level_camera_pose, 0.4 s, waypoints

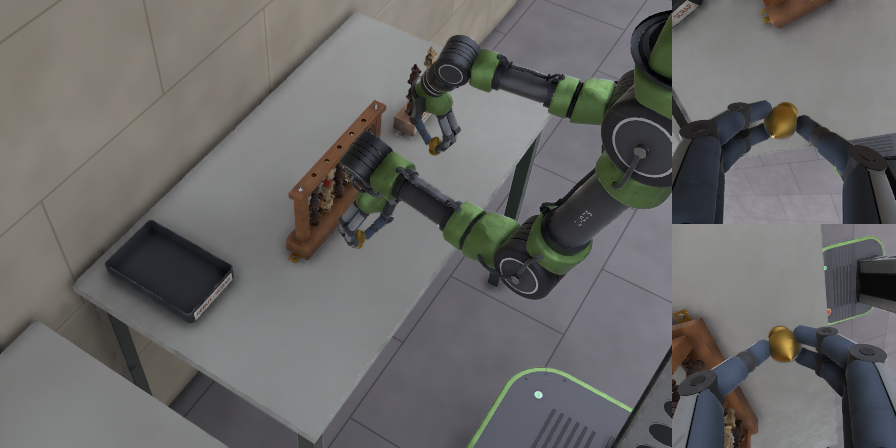R 213 1318 1273, 14 98 -15, 74 -21 -65, 19, tips 0 -19 144, 12 17 145, -12 16 145. L 49 1320 1022, -29 95 -8, 83 29 47, 20, tips 0 18 145, 12 -19 146, -12 -18 146. Base. Camera 1481, 0 78 62, 100 0 0
R553829568514598485574479435019t500500500i500500500m500500500 L512830505471595492583529547020t500500500i500500500m500500500 B500500500

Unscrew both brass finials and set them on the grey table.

R559837564520596482572473436004t500525489i500479491m500480491 L519838501477596486582527550005t500478490i500519493m500517493
